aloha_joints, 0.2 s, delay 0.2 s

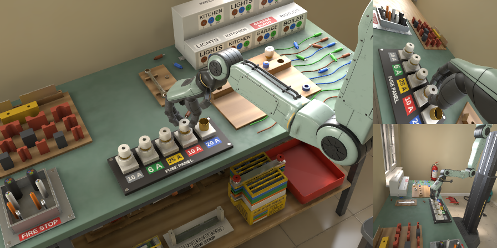R joints -14 -2 99 13 -62 -22, 522 175 89, -1 0 -100, 83 56 -1, 24, tips 18 33 149, 31 78 150, 8 76 150, -14 50 69. Torso joints 832. Base. Camera -283 536 975, 64 -29 -71, -47 -88 -6
[-0.252, -0.039, 1.724, 0.229, -1.090, -0.383, 0.21, 0.018, 0.033, 0.149, 0.031, 0.078, 0.150, 0.008, 0.076, 0.150, -0.014, 0.050, 0.069, 0.832, 0.000, 0.000, 0.000]

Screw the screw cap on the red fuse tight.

[-0.398, -0.069, 1.751, -0.152, -1.059, 0.248, 0.08, 0.022, 0.055, 0.143, 0.029, 0.067, 0.147, 0.007, 0.067, 0.146, -0.014, 0.051, 0.067, 0.832, 0.000, 0.000, 0.001]
